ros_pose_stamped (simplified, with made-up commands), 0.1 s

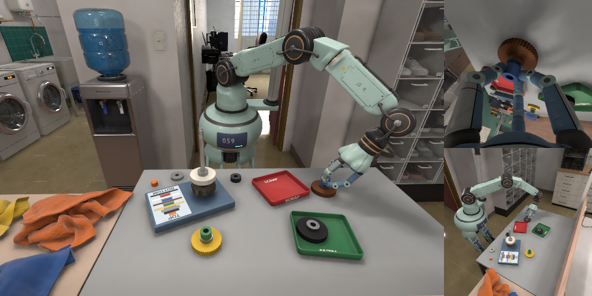R 452 282 48, -16 -48 -86, 97 -22 -6, 16, tips 0 -32 151, 6 5 146, -6 5 145. Base. Camera 1043 -61 480, -89 1 -46, 1 100 0
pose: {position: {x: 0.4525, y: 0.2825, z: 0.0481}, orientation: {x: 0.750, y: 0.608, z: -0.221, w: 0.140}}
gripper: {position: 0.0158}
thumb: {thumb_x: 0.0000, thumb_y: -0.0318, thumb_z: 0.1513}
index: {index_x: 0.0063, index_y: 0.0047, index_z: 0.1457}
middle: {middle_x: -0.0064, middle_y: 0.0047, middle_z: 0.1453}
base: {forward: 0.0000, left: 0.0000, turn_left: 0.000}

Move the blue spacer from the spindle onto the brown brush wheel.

pose: {position: {x: 0.4524, y: 0.2826, z: 0.0441}, orientation: {x: 0.750, y: 0.608, z: -0.220, w: 0.140}}
gripper: {position: 0.0006}
thumb: {thumb_x: 0.0000, thumb_y: -0.0183, thumb_z: 0.1477}
index: {index_x: 0.0011, index_y: -0.0017, index_z: 0.1416}
middle: {middle_x: 0.0002, middle_y: -0.0019, middle_z: 0.1410}
base: {forward: -0.0001, left: -0.0001, turn_left: 0.000}
